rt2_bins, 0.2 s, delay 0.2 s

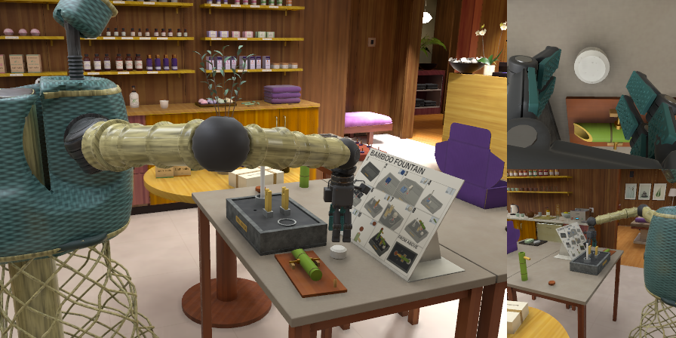R 699 -497 80, 0 1 -100, -43 -90 0, 74. Base. Camera -36 -1578 606, 38 89 -26, 92 -39 0

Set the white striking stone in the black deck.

0 129 128 121 128 128 128 87 128 128 128
